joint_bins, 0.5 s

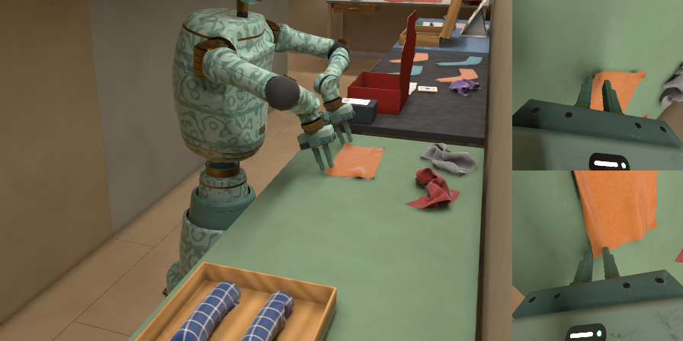R joints 93 33 -115 127 -160 89 -12, 415 -118 829, 36 1 -93, 93 0 36, 19. L joints 83 43 -104 129 69 -94 32, 423 152 829, 39 -1 -92, 92 -2 39, 19. Torso joints 288. Base. Camera 803 -1813 1512, -32 87 -38, 94 35 0

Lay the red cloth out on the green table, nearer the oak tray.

141 134 140 136 159 133 115 63 144 130 134 139 160 116 132 63 128 128 128 128
